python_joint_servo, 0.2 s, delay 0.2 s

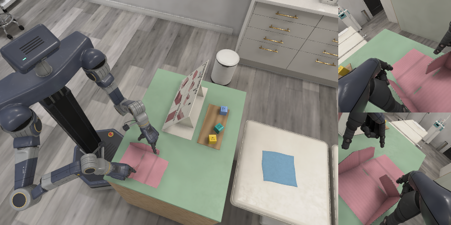R joints 43 65 -83 106 57 -69 29, 469 -62 93, -10 8 -99, 84 54 -4, 71, tips 15 -12 123, 15 104 124, 6 43 74, -10 40 66, -22 39 59. L joints 7 24 -16 113 13 -99 19, 479 115 101, -4 -23 -97, -100 2 4, 72, tips 15 12 123, 15 -105 124, 6 -44 74, -10 -40 66, -22 -39 60. Torso joints 576. Base. Camera 835 -185 1209, -30 42 -86, 79 61 2
right.servo_j([0.758, 1.131, -1.447, 1.853, 0.998, -1.202, 0.507])
right.gripper.move(0.071)
right.move_thumb(0.015, -0.012, 0.123)
right.move_index(0.015, 0.104, 0.124)
right.move_middle(0.006, 0.043, 0.074)
right.move_ring(-0.010, 0.040, 0.066)
right.move_little(-0.022, 0.039, 0.059)
left.servo_j([0.130, 0.424, -0.275, 1.971, 0.219, -1.730, 0.324])
left.gripper.move(0.072)
left.move_thumb(0.015, 0.012, 0.123)
left.move_index(0.015, -0.105, 0.124)
left.move_middle(0.006, -0.044, 0.074)
left.move_ring(-0.010, -0.040, 0.066)
left.move_little(-0.022, -0.039, 0.060)
torso.move(0.576)
base.move(0.000, 0.000, 0.000)

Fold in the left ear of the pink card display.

right.servo_j([0.786, 1.090, -1.629, 2.104, 0.828, -1.263, 0.562])
right.move_thumb(0.016, -0.012, 0.123)
right.move_index(0.015, 0.106, 0.124)
right.move_little(-0.021, 0.039, 0.059)
left.servo_j([0.199, 0.518, -0.147, 1.738, 0.292, -1.573, 0.403])
left.move_thumb(0.015, 0.013, 0.123)
left.move_index(0.015, -0.106, 0.124)
left.move_little(-0.021, -0.039, 0.059)
torso.move(0.577)
